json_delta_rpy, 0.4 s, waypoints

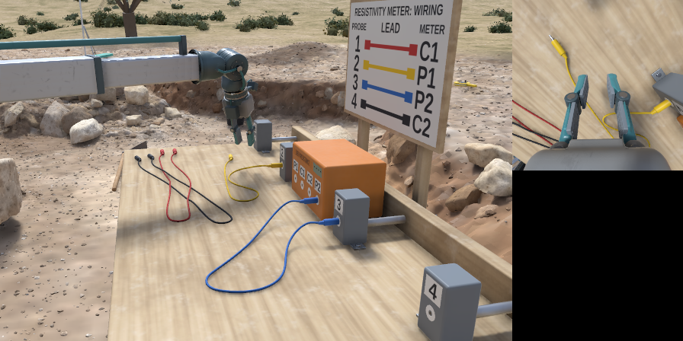R 942 345 87, 21 27 -94, 78 -63 0, 28. Base. Camera 654 -941 411, 23 92 -30, 97 -24 0

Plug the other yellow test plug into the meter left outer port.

{"arm": {"position": {"x": -24.1, "y": 75.1, "z": -27.1}, "rotation": {"roll": -0.1, "pitch": 0.1, "yaw": 30.3}}}
